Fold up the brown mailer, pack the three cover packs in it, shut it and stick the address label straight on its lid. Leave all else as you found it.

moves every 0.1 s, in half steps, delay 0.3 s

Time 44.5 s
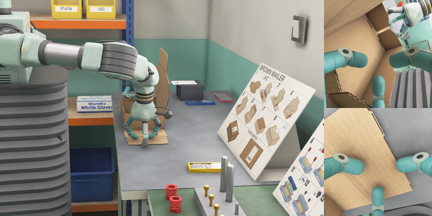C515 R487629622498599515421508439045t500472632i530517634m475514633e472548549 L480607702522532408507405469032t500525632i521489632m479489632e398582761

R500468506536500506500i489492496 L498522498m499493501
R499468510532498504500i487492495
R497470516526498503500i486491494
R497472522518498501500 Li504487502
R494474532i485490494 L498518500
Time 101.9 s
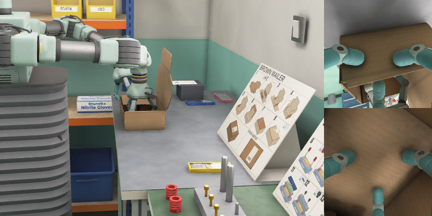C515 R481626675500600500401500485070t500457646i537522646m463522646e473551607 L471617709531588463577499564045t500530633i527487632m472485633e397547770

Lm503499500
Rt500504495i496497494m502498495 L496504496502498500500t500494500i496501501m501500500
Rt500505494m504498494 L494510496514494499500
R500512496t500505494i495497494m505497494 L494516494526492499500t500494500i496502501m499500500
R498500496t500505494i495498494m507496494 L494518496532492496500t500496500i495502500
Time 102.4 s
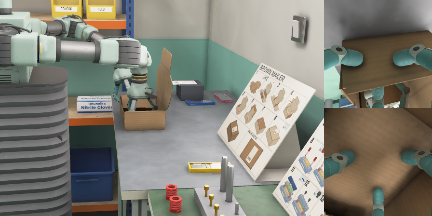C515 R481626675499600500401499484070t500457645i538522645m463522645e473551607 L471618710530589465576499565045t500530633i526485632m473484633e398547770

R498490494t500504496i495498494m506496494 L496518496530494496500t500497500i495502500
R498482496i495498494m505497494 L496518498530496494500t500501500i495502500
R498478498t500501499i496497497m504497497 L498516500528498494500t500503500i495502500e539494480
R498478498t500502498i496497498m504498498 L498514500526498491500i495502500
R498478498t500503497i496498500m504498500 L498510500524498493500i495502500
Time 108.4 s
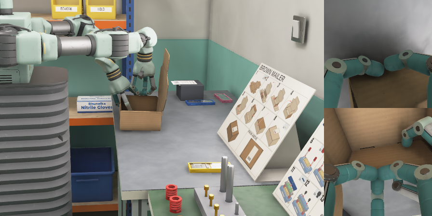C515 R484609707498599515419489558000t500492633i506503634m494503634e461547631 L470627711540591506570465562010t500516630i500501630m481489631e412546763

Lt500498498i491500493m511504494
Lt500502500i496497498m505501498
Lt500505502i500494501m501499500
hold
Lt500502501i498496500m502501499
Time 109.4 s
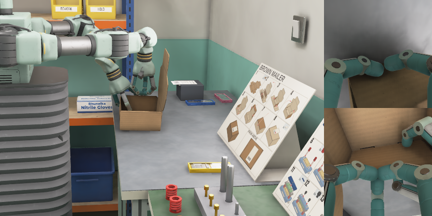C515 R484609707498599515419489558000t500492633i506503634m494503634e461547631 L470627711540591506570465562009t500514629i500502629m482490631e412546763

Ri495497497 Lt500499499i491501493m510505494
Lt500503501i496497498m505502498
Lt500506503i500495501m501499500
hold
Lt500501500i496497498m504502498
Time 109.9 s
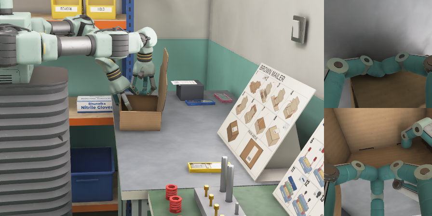C515 R484609707498599515419489558000t500491633i507503634m494502634e461547631 L470627711540591506570465562008t500514629i499502629m482490631e412546763

Lt500491494i487504489m513509491
Lt500483489i480509479m521514483
Lt500485491i479510478m522513482
Lt500491494i483506483m519510486
Lt500495497i487503489m514507491
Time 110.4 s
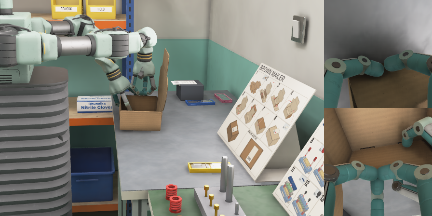C515 R484609707498599515419489558000t500491633i507503634m494502634e461547631 L470627711540591506570465562008t500514628i500502629m482490631e412546763

Lt500499499i492500494m509504495
Lt500503501i497497499m504501498
Lt500506503i499495501m501499500
Li499495501
Rm505499497 Lt500500501i496499498m504502498
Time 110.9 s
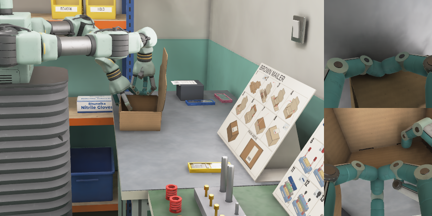C515 R484609707498599515419489558000t500491633i507503634m494502634e461547631 L470627711540591506570465562008t500513629i499502629m482490631e412546763

Lt500490494i487505488m514509490
Lt500483488i480510478m521514482
Lt500485490i480509478m522513482
Lt500490493i483506484m519510486
Lt500495496i487502490m514507491
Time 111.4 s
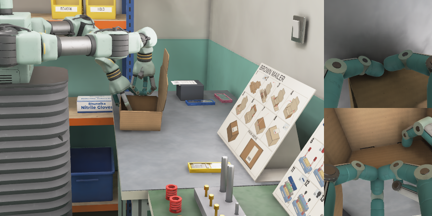C515 R484609707498599515419489558000t500491633i507503634m494503634e461547631 L470627711540591506570465562009t500515630i500501630m482489631e412546763

Lt500499499i492499495m509504495
Lt500503501i497496499m504501498
Lt500505502i500494501m501499500
Lm501500500
Lt500499500i496499498m504503498
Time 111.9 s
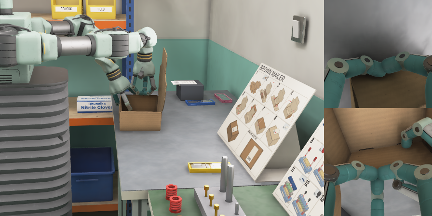C515 R484609707498599515419489558000t500491633i507503634m494503634e461547631 L470627711540591506570465562009t500514630i499502629m482490631e412546763

Lt500490494i487505489m514509491
Lt500483489i480510479m521513483
Li480509478m522513482
Rt500502499 Lt500490493i483506484m519510486
R499506490500508500500 Lt500495496i487503490m514507491
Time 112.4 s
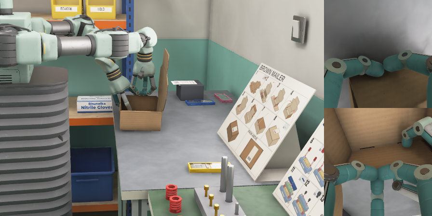C515 R484609707498599515419489558000t500491633i507503634m494503634e461547631 L470627711540591506570465562008t500514629i500501630m482490631e412546763

R501516482500516500500 Lt500499499i492500495m509504495
R503526482500516500500t500502498 Lt500503501i497496499m504501498
R501528488 Lt500505502i500494501m501500500
R498526496
R498530496 Lt500501500i496498498m503502498
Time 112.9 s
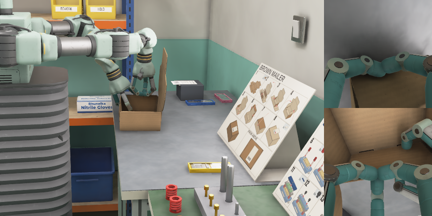C515 R484611706498599515423489563000t500491633i507503634m494503634e463549629 L470627711540591506570465562009t500514630i499502629m482490631e412546763

R500534496i495498497m503498498 Lt500491495i487505489m513508492
R500538496i496498497m502498498 Lt500484489i479510478m520512483
R498538496 Lt500484489i478510475m522513481
R498540496m502498500 Lt500490493i481508481m519510485
Lt500494496i485505487m514508490
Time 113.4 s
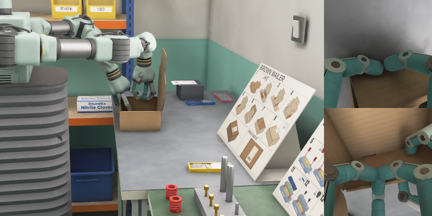C515 R484614705499599517424488564000t500492632i507502633m495504631e463551628 L469627711540591506570465562007t500513629i501501631m482490632e412546762

Rt500501500 Lt500498499i489502493m509505494
R496536496 Lt500503501i495499497m504502497
Ri495500498m501498503 Lt500505502i498497500m500500499
Rt500502499 Li498497500
Lt500501500i495499497m504503497
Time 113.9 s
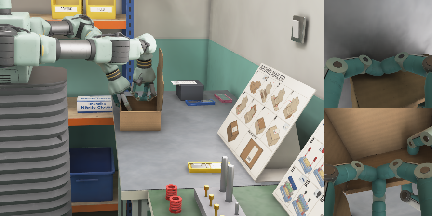C515 R484615706500598518424488564000t500491632i508501633m496504628e463552628 L469627711540591506570465562007t500512629i500501630m482490632e412546762

Lt500492496i487505489m512508492
Lt500489493i484507485m515509489
Lt500493496i487505488m511507492
Lt500499500i491501494m507504496
Lt500503502i497498499m501500500
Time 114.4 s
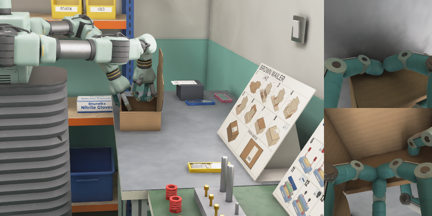C515 R485615706500598518424488564000t500491632i508501633m497504627e463552628 L469627711540591506570465562008t500515630i501501631m482490632e412546763

Rm501498504 Lt500504502m501500500
Lm500500499
Lt500501500i496499498m502501499
Lt500497499i493501496m505503497
L500498498t500495498i492502495m506504497
hold
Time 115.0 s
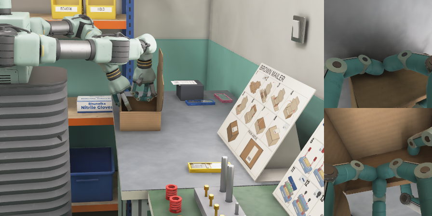C515 R485615706500598518424488564000t500491632i508501633m497504627e463552628 L470626711541591506570465562010t500517631i501500632m482489632e412546763

Li493502495m505503497
Lt500501501i497499498m501500499
hold
Rm502498504 Lt500501501i497499499
Lt500499500i496500498m502502499
Lt500497498i493502495m505503497
Ri494500497
Lm505503497
Lt500500501i497500499m501501500
hold
Li497500498
Rt500503499
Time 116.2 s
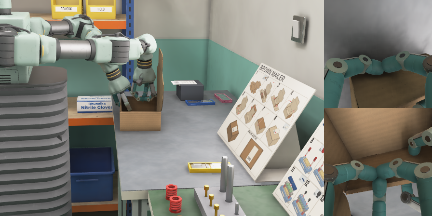C515 R485615706500598518424488564000t500491632i509500633m497504627e463552628 L469626711540591506570465562009t500514632i501501633m482489632e412546763

Lt500499500i496501498
hold
hold
hold
Lt500498499
Rm502498504
hold
hold
hold
hold
Ri494499497
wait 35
R494512494t500503499i494498497 L500498500
R494490496t500497503i500502502m497501508 Lt500503503i502498502m499500502
R496472496t500478512i518512511m482510514 Lt500516511i519488510m489494509
R495456490t500461513i536523512m461522517 Lt500528513i535478513m479488513
R486446455498498498500t500461510i538524510m460522512 L496496496t500529510i537478511m480489511
R479446415496494498500t500475503m463520506 L496492496i527484505m486492506
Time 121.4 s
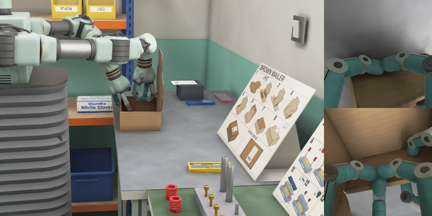C515 R484614705499599517424488564000t500490633i509501634m497504630e463551629 L470626711540591506570465562009t500514632i501501633m481489633e411546763

R470450388490484497500i512508500m481510501 L494488498i525485503
R462452382484476499500m494503500 L494476502i525484503
R460458382480472499500t500497500i501502500 L492454504t500502500i523484501
R463464376480476497500t500498500i500501500m502498500 L490434505500502502500i518487500e483456509
R475472366484490499500e523472401 L494422502493518516500i502498500
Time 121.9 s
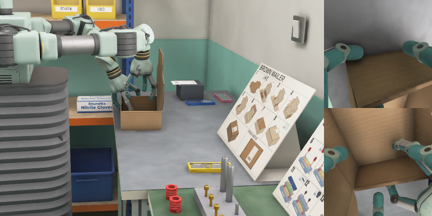C515 R482604694500599514422491562095t500446647i548526647m450529647e470543616 L470624711541591506570464562070t500547647i531484645m459477647e412545763

R486480357490506499500 L500420502488532531500i492505500
R498490352494520502500 L497408510484532537500i490507501
R504494350496528502500 L489394517484520535500i493505500
R508496348498532502500 L474384529489502527500
R512496350498534500500 L464384536495486520500i498501500
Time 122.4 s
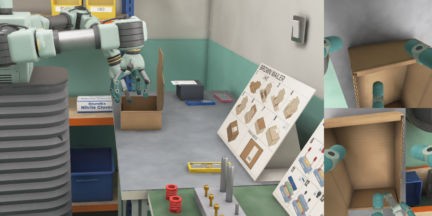C515 R475597665501600502415500552097t500444647i549528647m451528647e476535594 L468612712532595500578473556087t500549647i550471646m458476647e408535764

R526498355498534500500 L458386540501476516500
R544500360498534500500 L458388542503470514500
R565502369500534502500 L460388544505468514500
R583504378500534502500 L459388546505466512500e464442494
R596504389500534500500 L460388544505468512500e464440490
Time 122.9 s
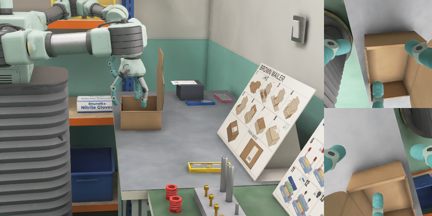C515 R479597629501600500432500573097t500444647i549528647m451528647e474535555 L462585720512599493581494559081t500549647i542476647m458476647e397520766

R604502395498534500500 L457388546505468512500
R608502400498534498500 L457388546505468512500
R610502400498534498500 L460394544505468512500
R609502402500532498500 L472426529504478508500
R610502400500532500500 L485464513
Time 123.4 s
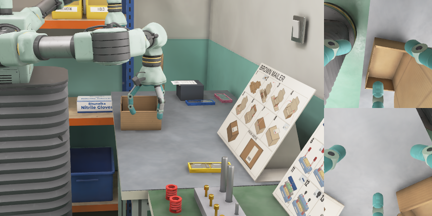C515 R496598605500600500451500587097t500444647i549528647m451528647e468536540 L454562729505600498566498575081t500549647i542476647m458476647e390510765

R607504402500532500500 L496490504
R605508406498532498500
R597520411498530498500
R584536422498526498500
R557562447498518498500
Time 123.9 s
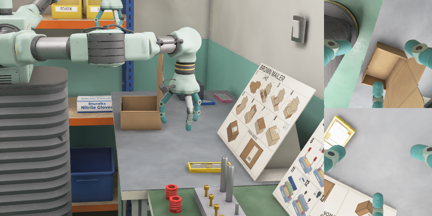C515 R524599580499600501478499598097t500444647i549528647m451528647e468537539 L449548735500600500555500584081t500549647i542476647m458476647e385503763

R529578474
R508562492
R500530500500502498500
R498506502
hold
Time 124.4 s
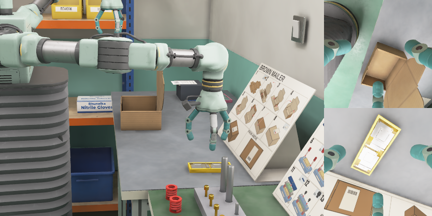C515 R538609567499600500493500600097t500444647i549528647m451528647e471544546 L449548735500600500554500584081t500549647i542476647m458476647e385503763

hold
hold
hold
hold
R496496502 L498500500
hold
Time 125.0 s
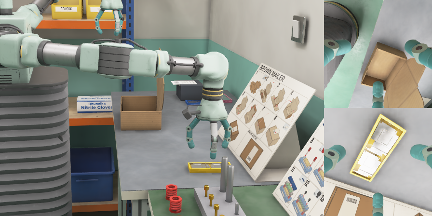C515 R539613567500600500494500600097t500444647i549528647m451528647e471546546 L449548735500600500554500584081t500549647i542476647m458476647e385503763

hold
hold
R498522504
R498544508
R498556508
R498550506 L498498500
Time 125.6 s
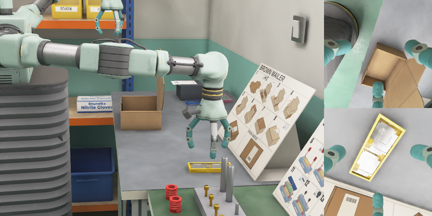C515 R539614567500600500494500600097t500444647i549528647m451528647e471547546 L449548735500600500554500584081t500549647i542476647m458476647e385503763

R498542502
R496536500
R498522500
hold
hold
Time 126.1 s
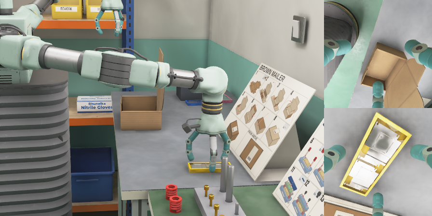C515 R539626568500600500494500600097t500444647i549528647m451528647e472553549 L449548736500600500554500584081t500549647i542476647m458476647e385503764

hold
Rt500508500i493496500m507496500
Rt500512500i489495500m510494500
Ri489495500m510494499
Rt500510494i489494495m510494495
Rt500511490i490494491m510494490
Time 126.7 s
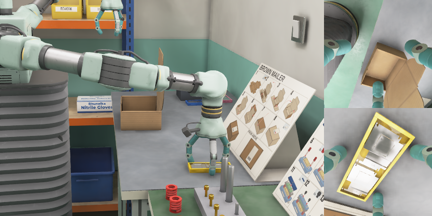C515 R539627568500600500494500600091t500448647i547527647m453527647e472554549 L449548736500600500554500584081t500549647i542476647m458476647e385503764

Rt500509491i494496494m505497494
R496496500t500502501i495497494m499500502
Rt500503502i498497500m502497500
Rt500507501i494494500m508494498
Rt500512497i492493499m513491494
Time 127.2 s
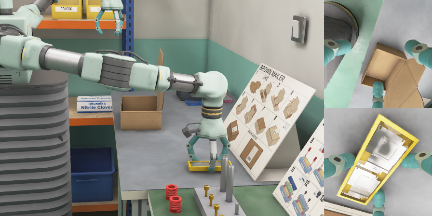C515 R539627568500600500494500600065t500459639i534522640m466521639e472554549 L449548736500600500554500584081t500549647i542476647m458476647e385503764

Rt500513496i490492497
Rt500514496m506492497
Rt500513496i496493498m502493498
Ri496493498m504493498
hold
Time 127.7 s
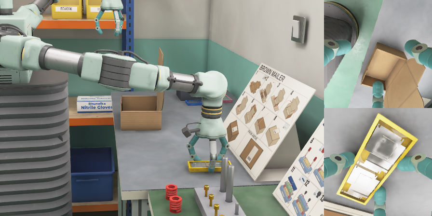C515 R539627568500600500494500600055t500459642i527519639m474519638e472554549 L449548736500600500554500584081t500549647i542476647m458476647e385503764

hold
hold
hold
R496486500
R496468500
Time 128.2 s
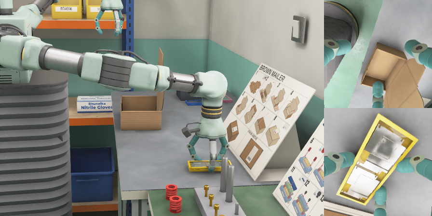C515 R539627568500600500494500600054t500459642i526519638m475519638e472554549 L449548736500600500554500584081t500549647i542476647m458476647e385503764

R498432500
R496398502
R485380509500494500500
R471380522500488500500
R445406549500476500500
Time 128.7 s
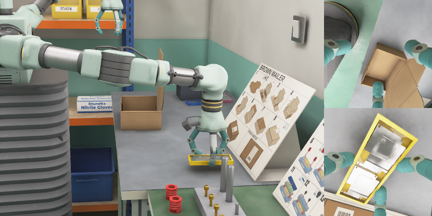C515 R539617568500600500494500600054t500458642i526519638m475519638e472548547 L449548735500600500554500584081t500549647i542476647m458476647e385503764

R422434572500466500500
R403464589500458502500
R395482596500454502500
R393492598500452502500
R392496600500452500500
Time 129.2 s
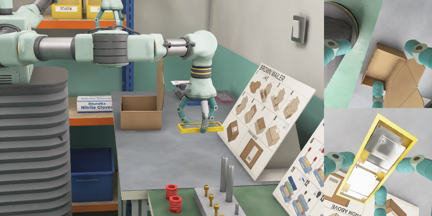C515 R527598580501600500474501597054t500458642i526519638m475519638e468536540 L449548736500600500554500584081t500549647i542476647m458476647e385503764

R392496600502452500500
R392496600502452502500
R392496600502452502500
R394496602500452502500
R402496607500452502500
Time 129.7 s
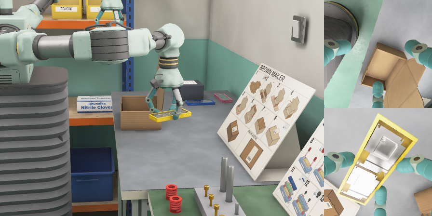C515 R503597603501600500441501581054t500458642i526519638m475519638e469535541 L449548736500600500554500584081t500549647i542476647m458476647e385503764

R412496613500452502500
R429498622502450502500
R445498631502450500500
R463498638502452500500t500512497i497492498m502492498
R474498641500452500500
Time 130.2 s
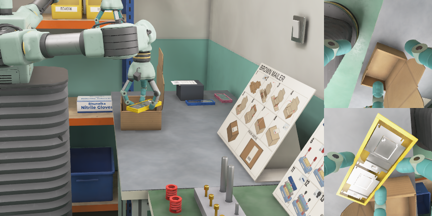C515 R482597628500600499415501553054t500458642i526519638m475519638e474534559 L449548736500600500554500584081t500549647i542476647m458476647e385503764

R482498641500452500500
R485500639502452500500
R485502635502454500500
R485508627502458500500
R488528604502466498500
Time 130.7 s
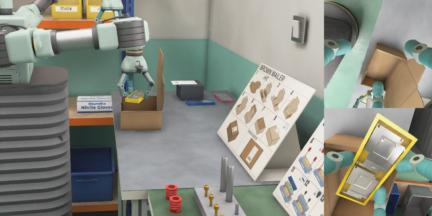C515 R477597660500600499401500517054t500458642i526519638m475518638e476533590 L449548736500600500554500584081t500549647i542476647m458476647e385503763

R492546574502476498500
R496540538502486498500
R497520512
hold
R498498498
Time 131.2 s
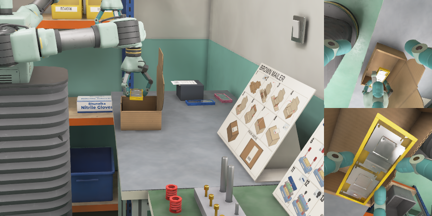C515 R475603682500600500400500493054t500458642i526519638m475518638e471535611 L449548736500600500554500584081t500549647i542476647m458476647e385503763

hold
hold
hold
hold
R498496494
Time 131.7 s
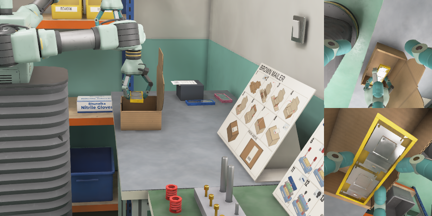C515 R475605683500600500400500492054t500458642i526519638m475518638e471537613 L449548736500600500554500584081t500549647i542476647m458476647e385503763

hold
hold
hold
R498528496
R498556498
R498574496i498492499
